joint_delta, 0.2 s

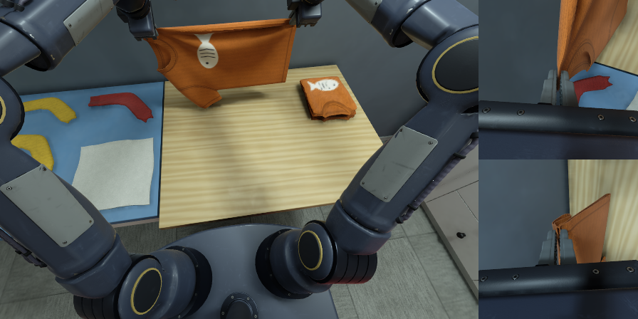R joints 8 27 24 65 -40 57 -75, 658 -258 335, 63 0 -78, -78 0 -63, 5. L joints -14 31 11 64 -42 58 -61, 658 135 334, 63 0 -78, -78 0 -63, 5. Torso joints 457. Base. Camera 40 -10 654, 49 -7 -87, -15 -99 0

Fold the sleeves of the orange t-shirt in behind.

R537458520595492451529502 L499459490595485453542502
